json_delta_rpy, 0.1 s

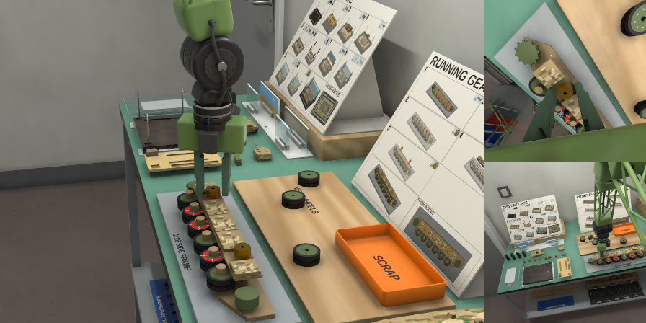R 805 52 58, 0 0 -100, 92 -40 0, 34. Base. Camera 559 -1020 580, 25 89 -39, 96 -27 0

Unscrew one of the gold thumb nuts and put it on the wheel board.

{"arm": {"rotation": {"roll": 0.0, "pitch": 0.0, "yaw": -8.7}}}
